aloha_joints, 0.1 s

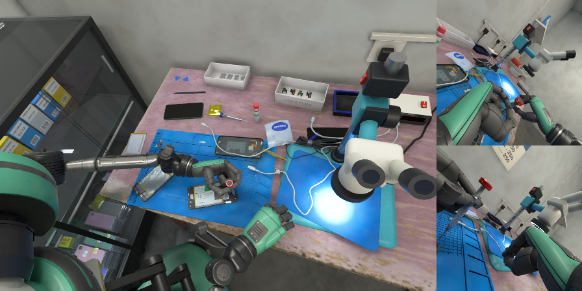R joints 24 21 -62 106 -42 -53 67, 495 46 50, 61 10 -79, 76 24 61, 0, tips 13 40 123, 21 48 125, 4 50 125, -12 51 122, -28 53 109. L joints -14 45 -10 111 139 -25 -20, 421 142 94, 11 -99 -13, -99 -11 1, 0, tips 18 -38 105, 19 -54 107, 7 -45 63, -10 -43 56, -22 -41 51. Torso joints 244. Camera 362 -77 694, 13 52 -84, 88 -45 -15
[-0.253, 0.792, -0.169, 1.935, 2.426, -0.437, -0.350, 0.00, 0.018, -0.038, 0.105, 0.019, -0.054, 0.107, 0.007, -0.045, 0.063, -0.010, -0.043, 0.056, -0.022, -0.041, 0.051, 0.421, 0.363, -1.074, 1.852, -0.725, -0.933, 1.167, 0.00, 0.013, 0.040, 0.123, 0.021, 0.048, 0.125, 0.004, 0.050, 0.125, -0.012, 0.051, 0.122, -0.028, 0.053, 0.109, 0.244]

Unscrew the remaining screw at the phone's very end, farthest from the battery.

[-0.135, 0.848, -0.231, 1.843, 2.426, -0.605, -0.304, 0.00, 0.020, -0.053, 0.097, 0.022, -0.040, 0.096, 0.007, -0.045, 0.063, -0.011, -0.043, 0.056, -0.021, -0.041, 0.052, 0.421, 0.363, -1.074, 1.851, -0.725, -0.933, 1.167, 0.00, 0.015, 0.042, 0.123, 0.022, 0.051, 0.125, 0.004, 0.050, 0.125, -0.012, 0.051, 0.122, -0.028, 0.053, 0.109, 0.244]
